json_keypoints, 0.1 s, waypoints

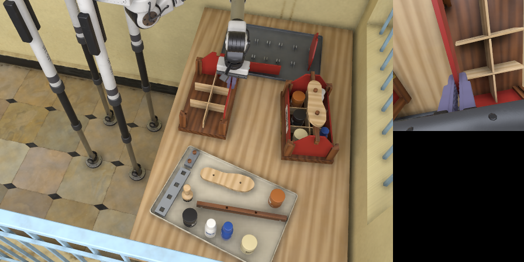R 603 -125 150, 0 0 -100, -100 0 0, 5. Base. Camera 678 -1031 1279, -12 51 -85, 97 22 0
{"arm": {"points": [602.8, -125.0, 269.8, 615.6, -125.2, 149.9, 590.6, -125.2, 149.8]}, "base": [0.0, 0.0, 0.000]}

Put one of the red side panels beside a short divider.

{"arm": {"points": [602.8, -124.5, 266.5, 613.0, -124.7, 146.5, 593.0, -124.7, 146.5]}, "base": [0.1, 0.1, 0.000]}
